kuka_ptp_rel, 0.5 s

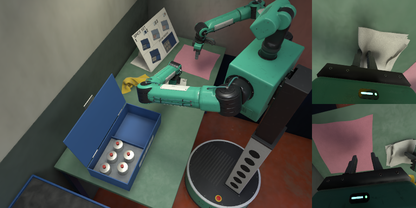R joints 81 50 -97 111 -100 80 -138, 529 -237 998, -1 0 -100, -34 94 0, 42. L joints 72 20 -104 92 -110 66 106, 535 14 863, 4 -7 -100, 45 -89 8, 18. Torso joints 763. Base. Camera -140 946 2135, 42 -46 -78, -75 -66 -1

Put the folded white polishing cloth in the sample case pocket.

L: PTP_REL {A1 -0.21, A2 -0.35, A3 0.37, A4 -0.63, A5 -0.05, A6 -0.61, A7 -0.25}
L: GRIP(3.9)
